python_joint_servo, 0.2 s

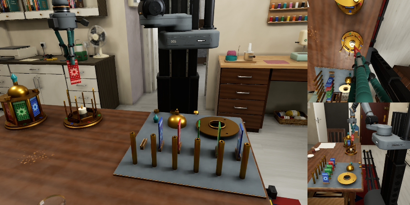R joints 54 12 33 99 -14 56 -37, 306 -474 274, 0 1 -100, -70 -71 -1, 9. Torso joints 862. Base. Camera 1176 -21 430, -92 -10 -37, -9 99 -4
arm.servo_j([0.945, 0.212, 0.579, 1.730, -0.253, 0.985, -0.644])
arm.gripper.move(0.009)
torso.move(0.862)
base.move(0.000, 0.000, 0.000)

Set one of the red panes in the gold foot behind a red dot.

arm.servo_j([0.965, 0.225, 0.616, 1.692, -0.256, 0.972, -0.636])
arm.gripper.move(0.000)
